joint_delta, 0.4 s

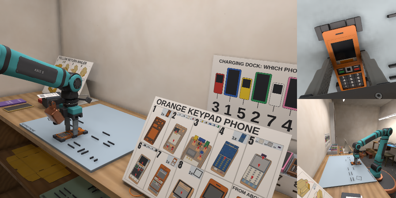R joints -12 -13 126 0 67 -165, 486 93 35, 0 0 -100, -5 -100 0, 50. Base. Camera -113 -776 496, 77 57 -28, 61 -79 5

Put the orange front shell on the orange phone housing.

R499498503499494502515 B500500500
